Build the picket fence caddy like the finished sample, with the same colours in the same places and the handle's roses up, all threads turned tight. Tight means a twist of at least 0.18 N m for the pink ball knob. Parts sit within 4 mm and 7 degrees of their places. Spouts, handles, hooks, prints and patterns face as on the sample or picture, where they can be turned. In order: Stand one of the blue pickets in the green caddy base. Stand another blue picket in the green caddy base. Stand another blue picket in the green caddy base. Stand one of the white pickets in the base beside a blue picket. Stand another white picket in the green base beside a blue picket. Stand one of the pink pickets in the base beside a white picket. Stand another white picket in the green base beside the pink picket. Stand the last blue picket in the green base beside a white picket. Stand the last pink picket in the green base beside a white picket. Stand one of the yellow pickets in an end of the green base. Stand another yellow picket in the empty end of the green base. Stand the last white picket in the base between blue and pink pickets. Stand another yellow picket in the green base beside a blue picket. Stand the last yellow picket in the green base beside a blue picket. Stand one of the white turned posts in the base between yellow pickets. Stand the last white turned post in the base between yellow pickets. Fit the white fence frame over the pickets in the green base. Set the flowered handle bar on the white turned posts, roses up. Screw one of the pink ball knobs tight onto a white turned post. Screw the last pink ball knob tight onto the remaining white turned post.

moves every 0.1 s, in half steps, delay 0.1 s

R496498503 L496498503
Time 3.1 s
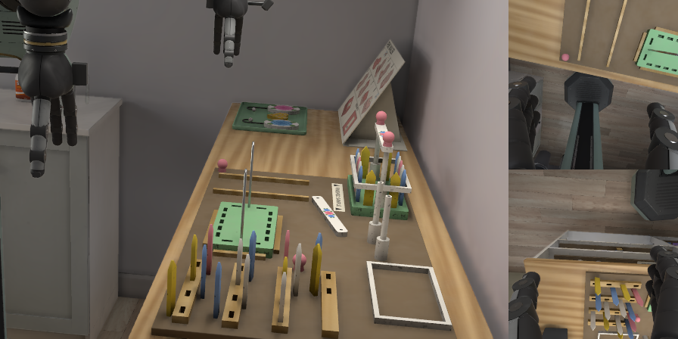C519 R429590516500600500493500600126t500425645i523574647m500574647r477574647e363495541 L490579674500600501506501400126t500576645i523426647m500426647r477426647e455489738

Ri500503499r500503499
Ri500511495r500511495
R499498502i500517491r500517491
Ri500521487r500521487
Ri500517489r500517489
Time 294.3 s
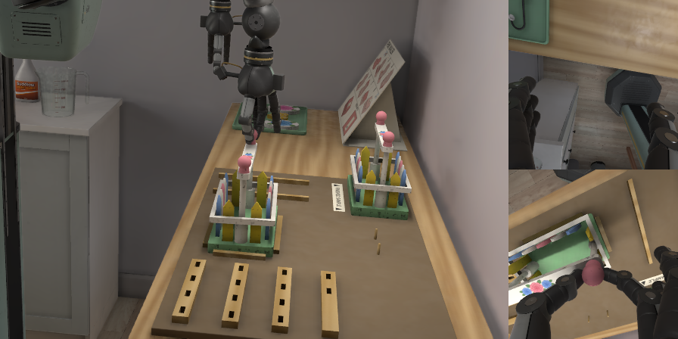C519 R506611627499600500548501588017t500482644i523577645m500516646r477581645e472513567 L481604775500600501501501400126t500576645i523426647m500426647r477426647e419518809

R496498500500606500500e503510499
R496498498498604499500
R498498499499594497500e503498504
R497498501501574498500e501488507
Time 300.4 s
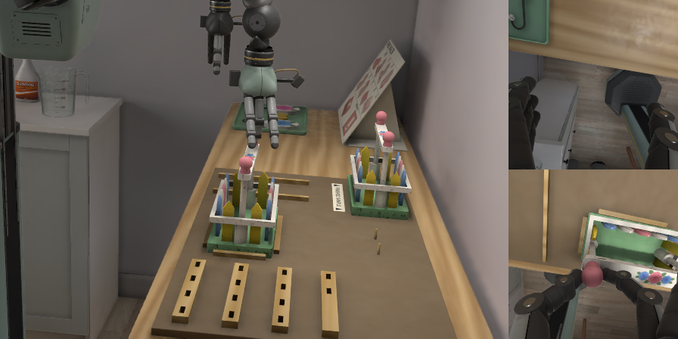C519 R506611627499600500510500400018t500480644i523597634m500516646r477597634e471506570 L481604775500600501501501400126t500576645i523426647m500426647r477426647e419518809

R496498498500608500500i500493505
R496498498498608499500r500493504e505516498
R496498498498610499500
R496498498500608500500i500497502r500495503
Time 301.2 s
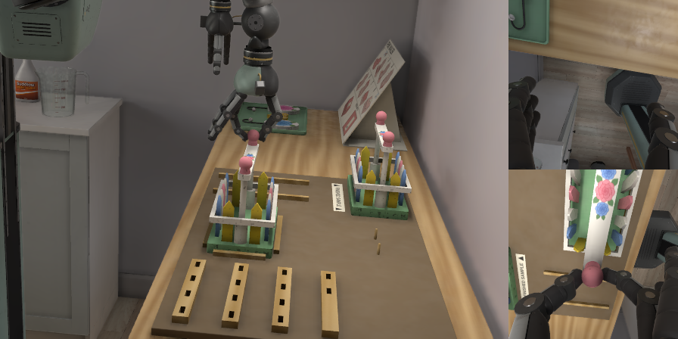C519 R505612627500600500400500495018t500480644i523587641m500516646r477582643e472512568 L481604775500600501501501400126t500576645i523426647m500426647r477426647e419518809

R496498498500608500500e503508499
R496498498500608500500e501496503
R496498498500606500500e502494505
R496498498501608498500
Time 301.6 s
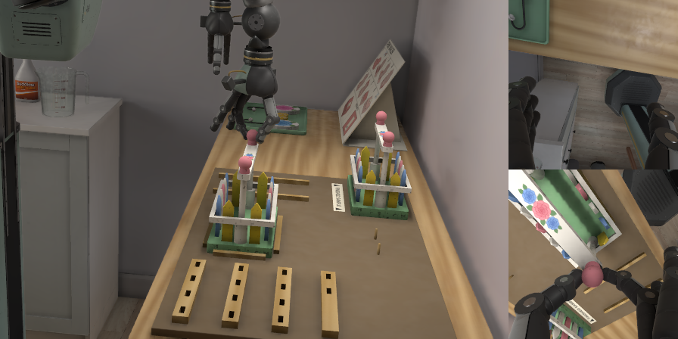C519 R505611627499600500428500569018t500481644i523586642m500516646r477579645e472513568 L481604775500600501501501400126t500576645i523426647m500426647r477426647e419518809

R498498499501610498500e501498503
R498498499500610500500
R498498499500608500500e503502506
R498498499500608500500e502498505
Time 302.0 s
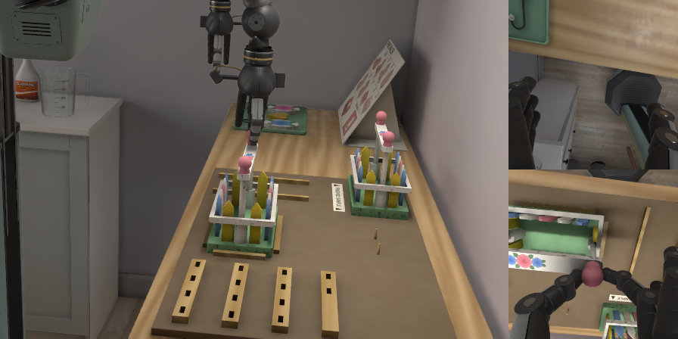C519 R505611627499600500499500600018t500480644i523586642m500516646r477579645e472513568 L481604775500600501501501400126t500576645i523426647m500426647r477426647e419517809

R498498499498606499500e502494505
R496498498498608499500
R496498498501610498500e503512499
R498498499501606498500e502502501
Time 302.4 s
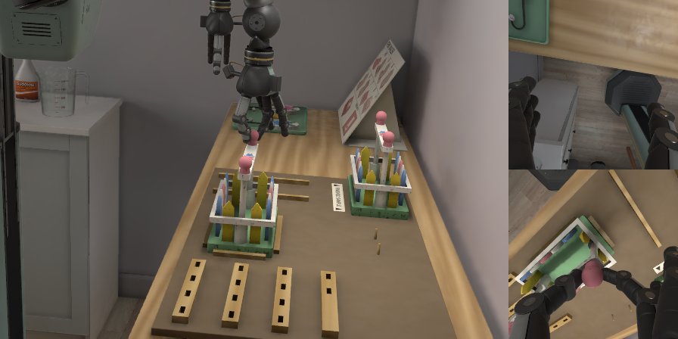C519 R506612627499600499572501569018t500481644i523586642m500516646r477579645e472513568 L481604775500600501501501400126t500576645i523426647m500426647r477426647e419518809

R498498499500592500500e502494505
R496498498500572500500
R496498500500542500500
hold
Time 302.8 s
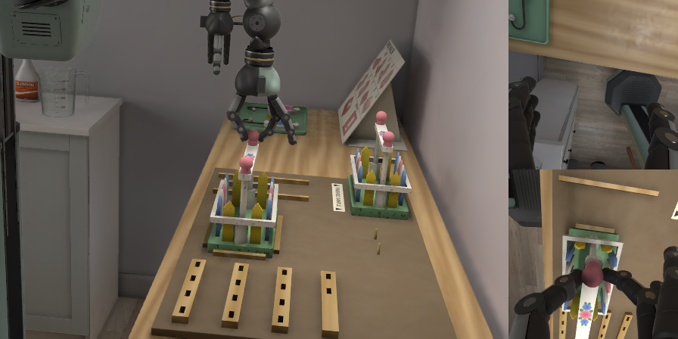C519 R506612627499600500600501509018t500481644i523586642m500516646r477579645e472513568 L481604775500600501501501400126t500576645i523426647m500426647r477426647e419518809

R498498499
hold
Rt500521491m500469484r500499500
Rt500510497m500485495
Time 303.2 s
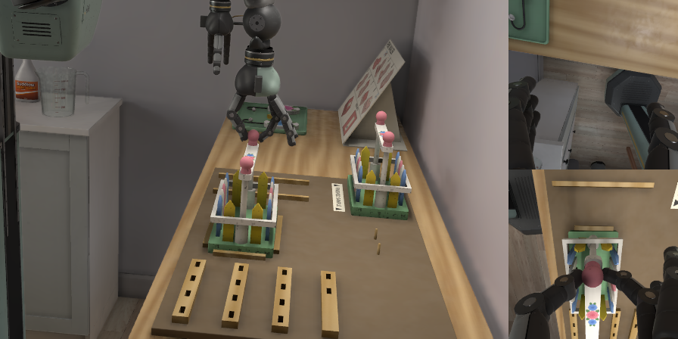C519 R506612627499600500600501502018t500481644i523586642m500516646r477579645e472513568 L481604775500600501501501400126t500576645i523426647m500426647r477426647e419518809

R496498498500496500500t500499500m500499500r500501500
R496498498500494500500m500501500r500501500
R496498498500494500500
R496498498500484500500t500499499m500500499e501490507
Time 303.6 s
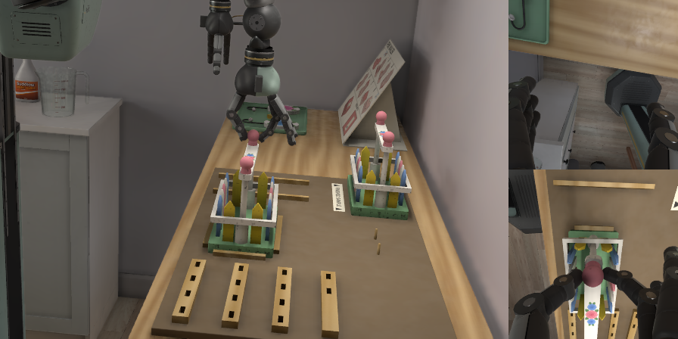C519 R506611627499600500600501504021t500479645i523586642m500518647r477579645e472513568 L481604775500600501501501400126t500576645i523426647m500426647r477426647e419518809

R498498499500466500500t500498499m500500499
R498498499500438500500t500494500i500503498m500505499r500504498
R496498498500410500500t500494501i500509494m500507500r500513493
R496500498500396500500m500507500r500514492e500484509
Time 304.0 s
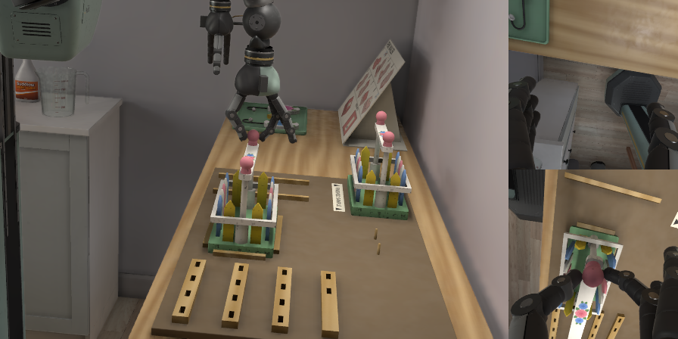C519 R506611627499600499595501531025t500477644i523587642m500520646r477579645e472511569 L481604775500600501501501400126t500576645i523426647m500426647r477426647e419518809

R498500499502392501500t500498501i500508494m500503501r500512492
R498498499502392501500i500506496r500508494e499480511
R496498498500390500500r500509493
R496498498500392500500i500504496r500508493
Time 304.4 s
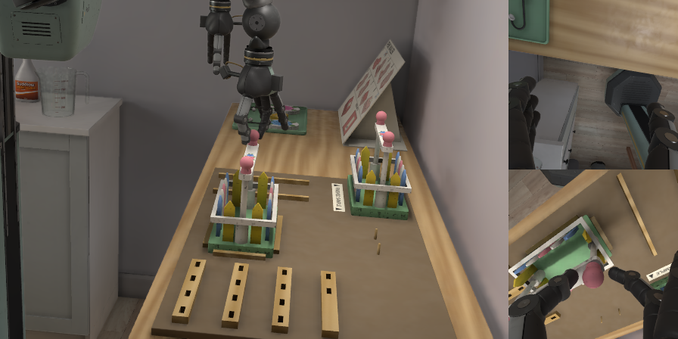C519 R505612627499600500545501589035t500473645i523596635m500526647r477594636e471508570 L481604775500600501501501400126t500576645i523426647m500426647r477426647e419517809

R496500498500392500500i500506495r500506495e498482512
R498498499500390500500
R497498496500390500500e501500503
R497498496500392500500
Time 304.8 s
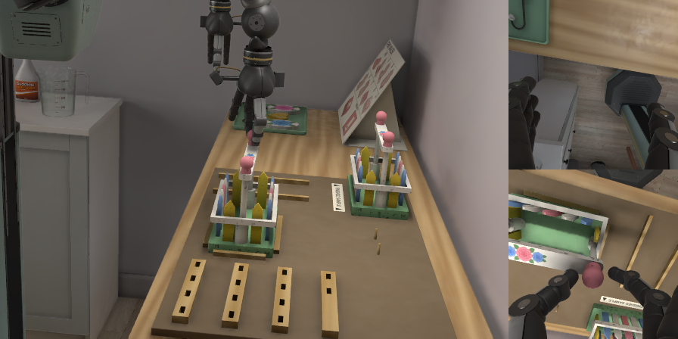C519 R505612628499600500466500594035t500473645i523602630m500526647r477603629e471503572 L481604775500600501501501400126t500576645i523426647m500426647r477426647e419518809

R497500496499390502500e503506499
R497498496499390502500
R497498496502390501500
R498498499502392501500e501502498
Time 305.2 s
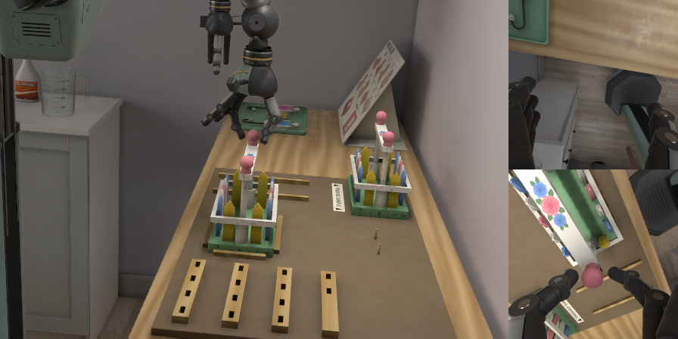C519 R505612627499600499408499540035t500473645i523603629m500526647r477603629e471504572 L481604775500600501501501400126t500576645i523426647m500426647r477426647e419518809

R496498498500392500500e504510497
R499500497500390500500
R499500497500392500500e502504501
R499498497500392500500
